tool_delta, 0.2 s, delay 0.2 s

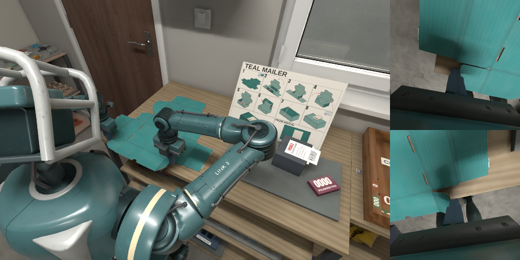R -102 646 512, 1 100 -1, 87 -2 -48, 0. L -413 689 685, -2 100 0, 88 1 -48, 0. Base. Camera 701, -1 69 73, 100 2 0

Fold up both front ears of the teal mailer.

R500454492502500500500 L501503500498500501500 B500500500
